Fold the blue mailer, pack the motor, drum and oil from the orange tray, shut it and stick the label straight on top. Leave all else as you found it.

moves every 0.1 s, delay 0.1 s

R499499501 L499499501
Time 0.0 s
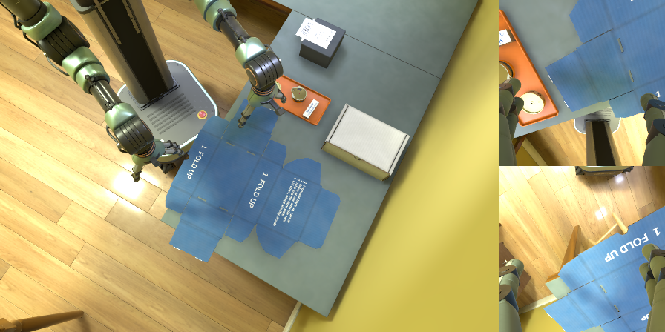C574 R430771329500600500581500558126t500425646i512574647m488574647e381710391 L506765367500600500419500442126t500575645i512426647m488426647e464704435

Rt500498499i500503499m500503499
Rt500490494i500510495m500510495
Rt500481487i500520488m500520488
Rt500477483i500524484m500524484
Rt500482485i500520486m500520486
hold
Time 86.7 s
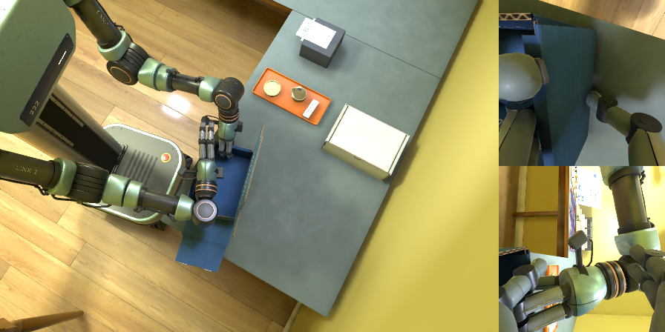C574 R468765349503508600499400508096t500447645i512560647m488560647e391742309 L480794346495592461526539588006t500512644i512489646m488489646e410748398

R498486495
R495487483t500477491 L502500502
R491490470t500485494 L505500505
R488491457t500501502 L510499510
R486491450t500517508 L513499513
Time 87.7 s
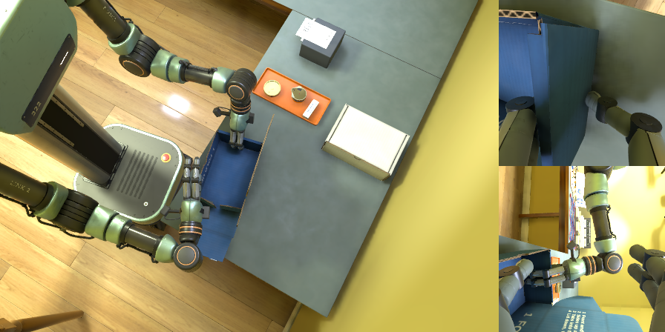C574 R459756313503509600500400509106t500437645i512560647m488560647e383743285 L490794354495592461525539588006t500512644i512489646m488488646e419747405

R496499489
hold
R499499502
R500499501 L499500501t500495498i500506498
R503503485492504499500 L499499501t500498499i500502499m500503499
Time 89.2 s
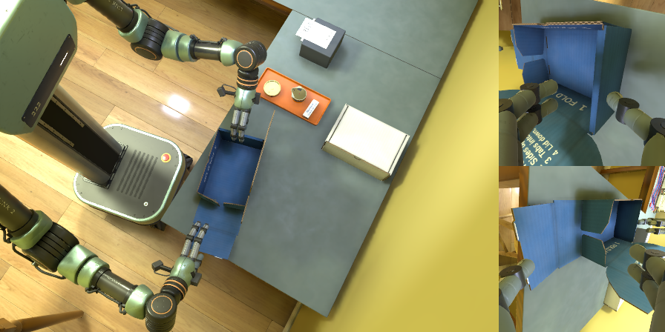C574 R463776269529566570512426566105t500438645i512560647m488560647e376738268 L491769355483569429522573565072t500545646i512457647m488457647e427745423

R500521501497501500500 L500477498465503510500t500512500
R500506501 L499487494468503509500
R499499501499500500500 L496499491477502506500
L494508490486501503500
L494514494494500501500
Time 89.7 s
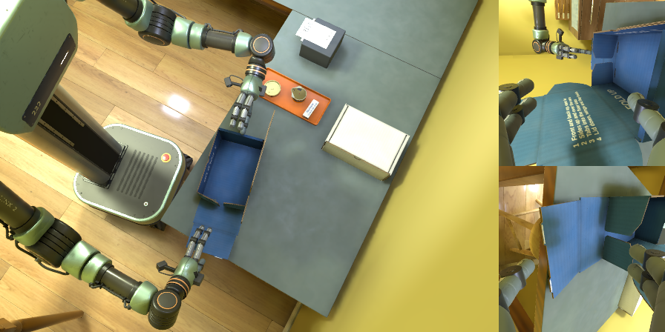C574 R463783269529569566514428568105t500438645i512560647m488560647e377738270 L490760352471523407511597520104t500561646i512440647m488440647e430743426

L497515498
L499510501
Lt500506499
Lt500510498
Lt500512498
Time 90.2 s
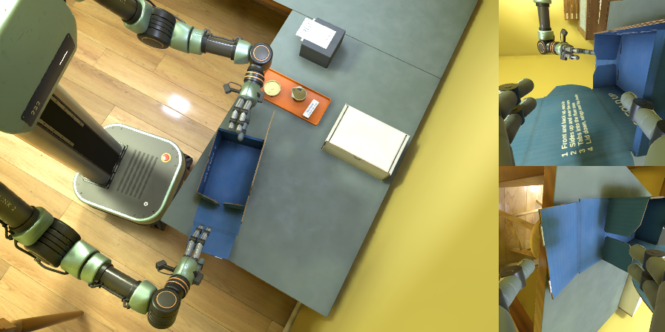C574 R463783269529569566514429569105t500438645i512560647m488560647e377738270 L489765351471517406511598515096t500553647i512440647m488440647e429743424

Lt500514497
Lt500516497
R500499500 Lt500517496
R501500499 Lt500518496
Lt500519496
Lt500520495
R500499501 Lt500520495
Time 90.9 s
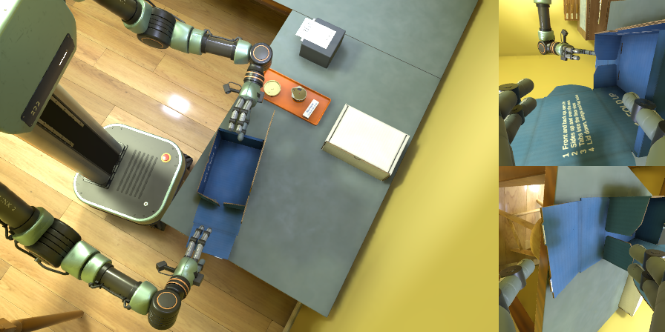C574 R463783269529569566514429569105t500438645i512560647m488560647e377738270 L489764350471517406511598515099t500556646i512440647m488440647e430743424

Lt500521494
R502502504 Lt500522494
R504506509500499500500 Lt500522494
R506504516501498500500 L499507501t500523493
R508499522 Lt500523493
R508486524503500499500
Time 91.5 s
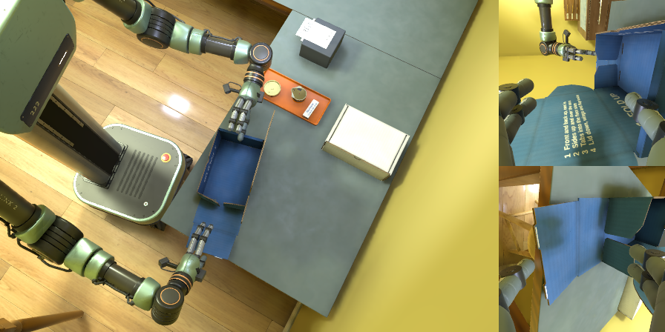C574 R465785274528568568512428568105t500438645i512560647m488560647e380739273 L489764350471517406511598514101t500558646i512440647m488440647e430743424

R506470523505500498500 Lt500524493
R506461523507499498500 Lt500524492
R507460527509499498500 Lt500524492
R509464531509499498500t500502501
R510469534509499498500 Lt500523492
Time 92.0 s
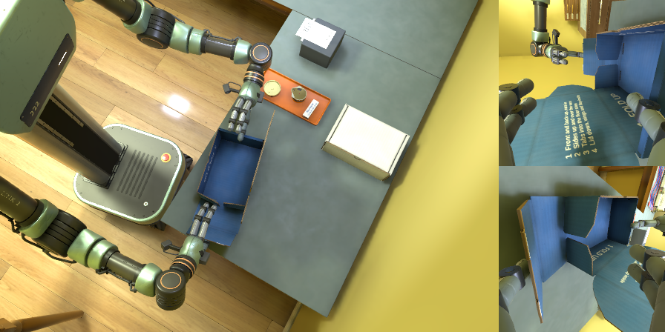C574 R468770286529561574510421561106t500437645i512560647m488560647e380741276 L489763350471517406511598514103t500560646i512440647m488440647e430743424

R509478534510499498500t500503501
R509487532510499497500t500503501
R502500506511498497500 Lt500523492
R491514468513498497500
R487525452513499497500
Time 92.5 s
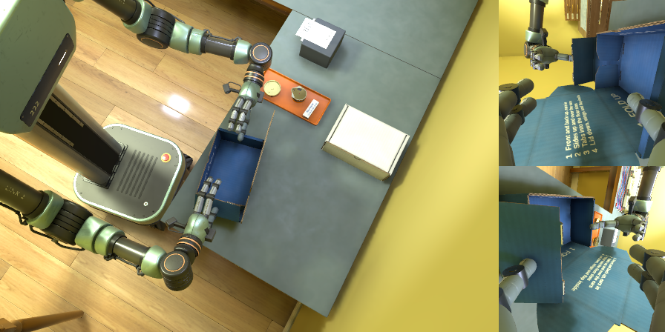C574 R472759299530546584504412547103t500440646i512560647m488560647e382742281 L489763350471517406511598514103t500560646i512440647m488440647e430743424

R491529463511499497500
R495531478510499497500t500499500 Lt500523492
R500530496508500497500
R503528511507500498500
R505516519505499499500
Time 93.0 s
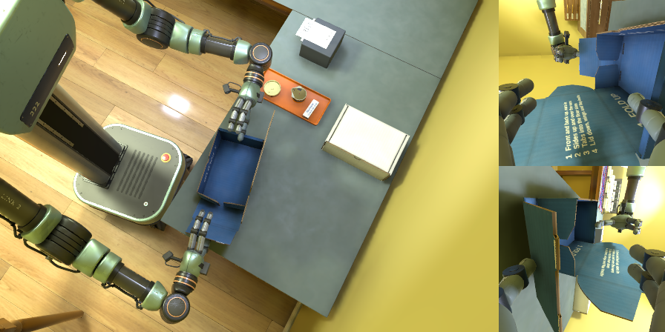C574 R468775285531524592497404526104t500439646i512560647m488560647e389733272 L489763350471517406511598514103t500561645i512440647m488440647e430743424

R506500519
R506489519501500500500t500500499
R505482518502500500500t500500499 Lt500522493
R505482519503500499500
R505485519 Lt500521493
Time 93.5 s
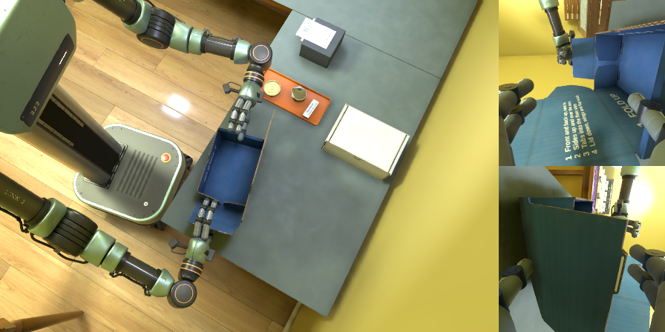C574 R471772294530519593496402522106t500437645i512560647m488560647e387737277 L489763350471517406511598515104t500561645i512440647m488440647e430743424

R505490518
R505495517501500500500t500502501
R503498511t500503501
hold
Rt500503501
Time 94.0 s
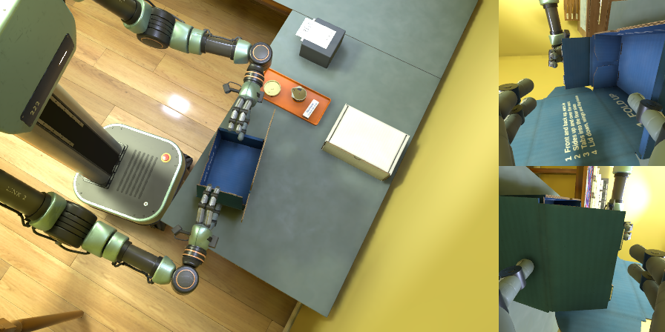C574 R473769301530518594495402520106t500437645i512560647m488560647e386739281 L489763350471517406511598515104t500561645i512440647m488440647e430743424

Rt500503501 Lt500520494
R501501501t500505501i500498500m500497500
R501505502499500500500t500513500i500490500m500489500
R501510503497500501500i500489500m500488500
R502513504492501503500i500489500m500488500
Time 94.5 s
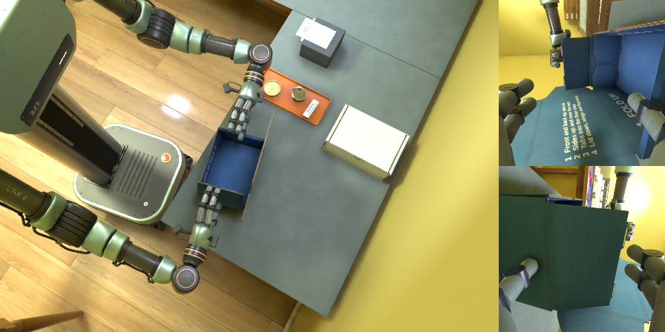C574 R473771302530520593495403522089t500446645i512552647m488552647e386739281 L489764350471517406511598515103t500561645i512440647m488440647e430743424

R502513506487501504500t500506500i500489500m500489500
R502512508482502505500t500505500i500491500m500495500 Lt500520494
R503511508479502506500t500505500i500496500m500495500
R503510508476502507500t500507500i500496500 Lt500519494
R504510507474503507500t500501500i500495499m500494499
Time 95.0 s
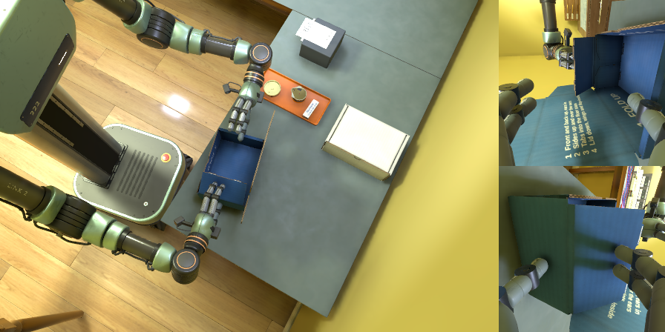C574 R474778305529553580506416553071t500455645i512544647m488542647e384743288 L489764350471517406511598514103t500560645i512440647m488440647e430743424

R504509508474503507500t500507500i500489499m500490499
R504510509475503507500t500514498i500483498m500487498
R503512508476503507500t500512499i500486499m500489499
R503513506479503506500t500497500i500503501m500507501
R502509505487502504500t500493501i500508501m500512502
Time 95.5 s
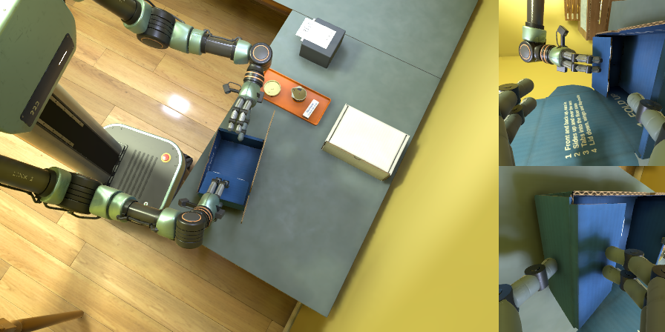C574 R476784308524583550518445582049t500465644i512532646m488530645e386744301 L489764350471517406511598514103t500560645i512440647m488440647e430743424

Rt500491501i500511501m500514501 Lt500519495
Ri500507500m500505500
Rt500499500m500500499 Lt500519495
Rt500501500m500498500
Rt500502500i500500501
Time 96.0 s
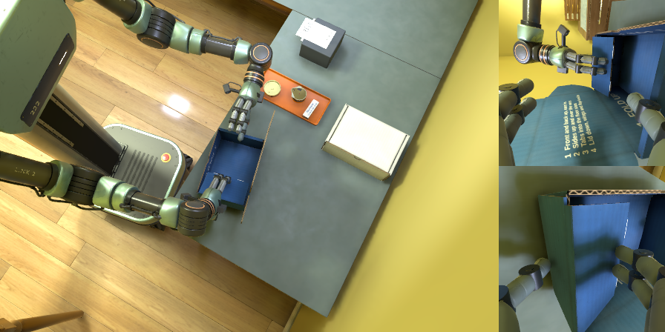C574 R476785309523587544521452585069t500457645i512544646m488542646e388744307 L489764350471517406511598514103t500560646i512440647m488440647e430743424

R501501500i500499500 Lt500519494
Ri500497500m500498500
R501501500
Ri500496500
hold
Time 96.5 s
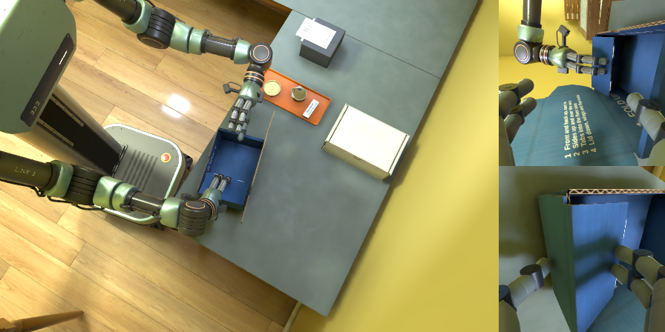C574 R476786309523587544521452585067t500458646i512543647m488541647e388744307 L489764350471517406511598514103t500560646i512440647m488440647e430743424

Ri500496500
Lt500520494
R500501500t500503500i500499500m500496500
R501506500497500503500t500505500i500501500m500495500
R502512499494500507500t500505500m500495500
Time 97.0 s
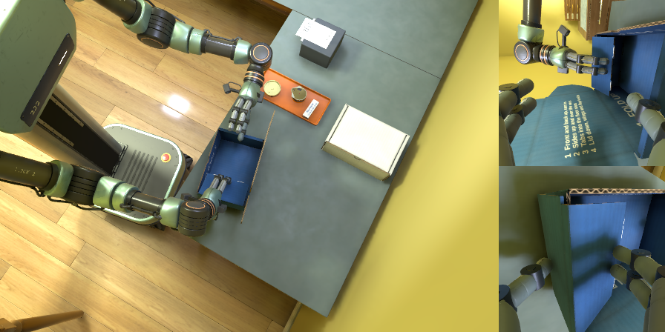C574 R476786309522587544521452585064t500459646i512542647m488539647e388744307 L489764350471517406511598514103t500560646i512440647m488440647e430743424

R502514499494500506500t500505500m500501500
R500514498495501503500t500505500 Lt500520493
R499511496496501502500t500505500 Lt500521493
R498508495497500501500t500505500
R499505495t500505500
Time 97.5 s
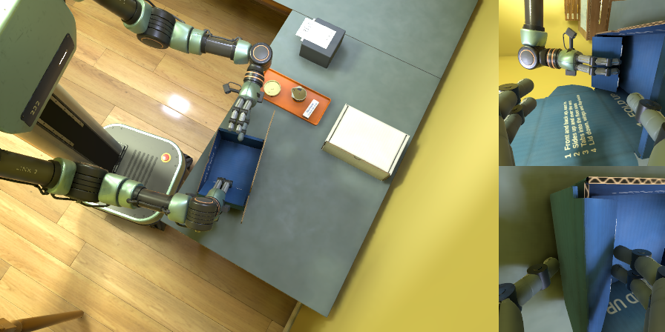C574 R476793307516592535525462589057t500467646i512542647m488540646e391742308 L489764350471517406511598514103t500560645i512440647m488440647e430743424

R499503495499500500500t500505500
R499502494t500505500m500499500
R499502494t500505500m500499500
R499501494t500505500m500499500
R499500495t500505500m500499500
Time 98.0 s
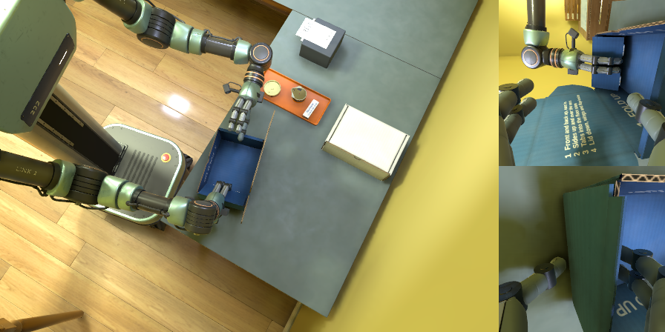C574 R475794304516593535524462589051t500475646i512544647m488543647e390742306 L489764350471517406511598514103t500560645i512440647m488440647e429743424

R499500497t500505500i500499500m500499500
Rt500505500i500499500m500499500
R500500499t500505500i500499500m500500499
Rt500505500i500499500m500500499
Rt500505500i500499500m500499500
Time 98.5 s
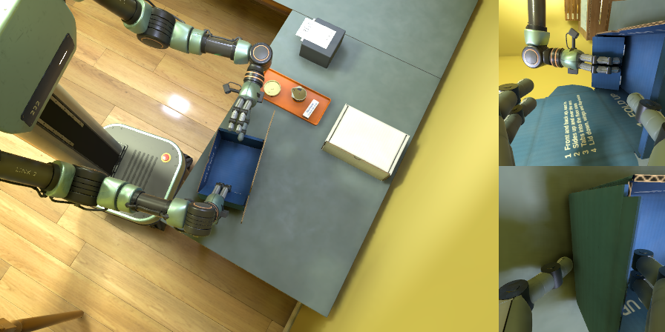C574 R475794303516593534525463589045t500482646i512545647m488544646e390743306 L489764350471517406511598514103t500560645i512440647m488440647e430743424

Rt500505500i500499500m500499500
Rt500505500i500499500 Lt500520494
Rt500505500i500499500m500499500
Rt500504498i500496500m500495500
Rt500513493i500487499m500487499
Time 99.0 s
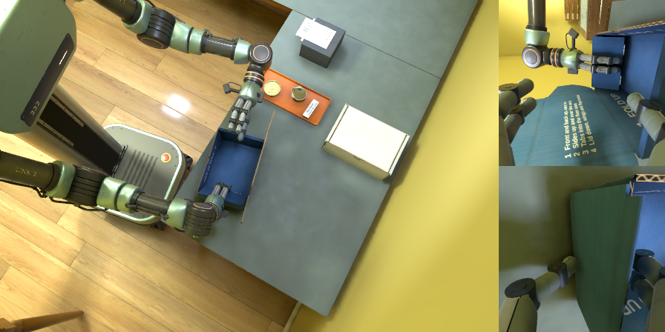C574 R475794303516593534525463589040t500488646i512545647m488544646e390743306 L489764350471517406511598514103t500560645i512440647m488440647e430743424

Rt500521488i500479498m500479498
Rt500522487i500480497m500480497
Rt500522489i500482497m500482497
R501499503t500520490i500485497m500484497
Rt500519491
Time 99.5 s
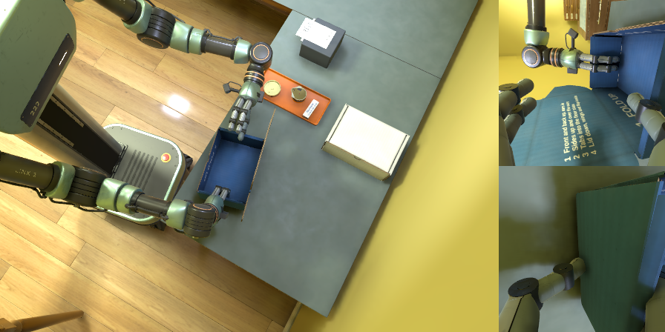C574 R475795302515593534525463590017t500497642i512531646m488531646e390743305 L489764350471518406511598515103t500560645i512440647m488440647e430743424

hold
hold
hold
hold
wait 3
R501497504507500498500
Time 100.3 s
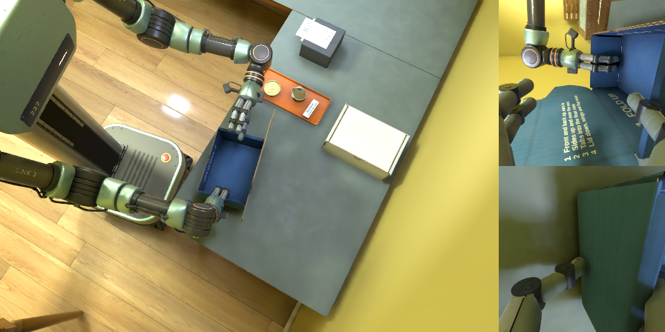C574 R475795302515593533525464590016t500497642i512530646m488530646e390743306 L489764350471518406511598515103t500560645i512440647m488440647e429743424

R501497503511499497500
R501497502513499497500t500517491
R501496501513499496500
R501496501510499497500t500520489
hold
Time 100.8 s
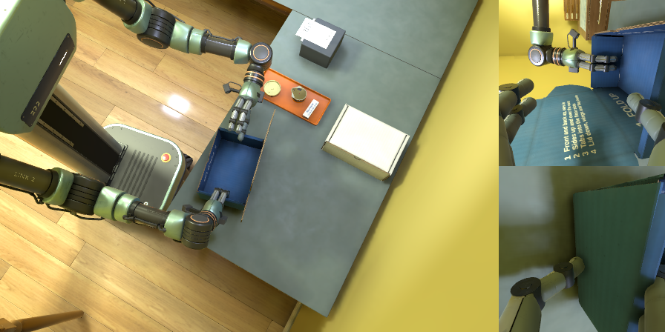C574 R475794302518586547522450584018t500494644i512530646m488529646e388743300 L489764350471517406511598515103t500560645i512440647m488440647e429743424

hold
hold
R501498503498500500500t500511495i500495499m500494499 Lt500519494
R502499505492501502500t500500499i500501500m500501500
R502500506490501502500t500499500
R502501506491500502500
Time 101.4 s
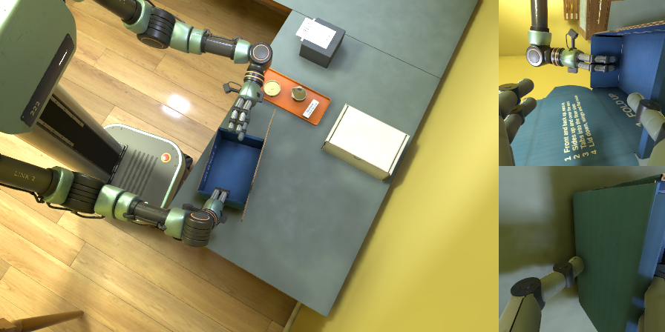C574 R475794303517591539524458587022t500492645i512530646m488530646e390743305 L489764350471518406511598515103t500560645i512440647m488440647e430743424

R501501504495500502500
hold
Rt500506498
Rt500507497
Ri500498501m500498500
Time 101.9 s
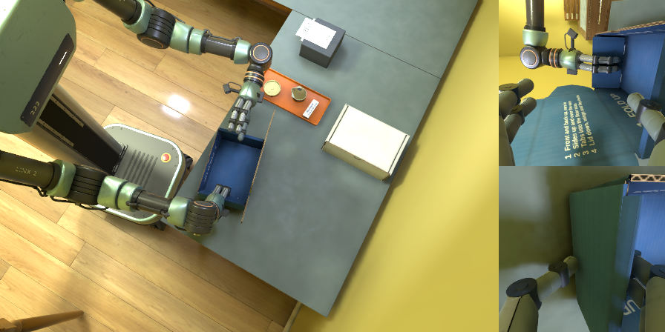C574 R475794303515593533525464590026t500488646i512531646m488531646e390742307 L489764350471517406511598515103t500560645i512440647m488440647e430743424

R500502501t500516493i500491499m500490499
R500502500t500523487i500483496m500483496
R500502500502500500500t500525485i500482495m500482495 Lt500518495
R500501501503500499500t500524486i500484495m500483495
R500500502503500499500t500522488i500487496m500486496
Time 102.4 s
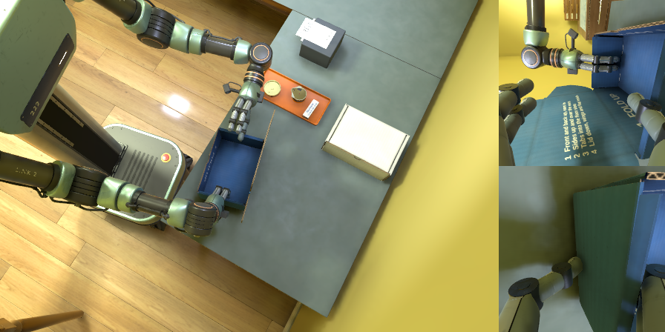C574 R475795303515593534525463589011t500495643i512523644m488523645e390743305 L489764350471517406511598515103t500560645i512440647m488440647e430743424

Rt500520489i500489497m500488497
hold
hold
Ri500489497
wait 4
Lt500518495
hold
hold
R500499503504500499500t500510495i500494498m500494498
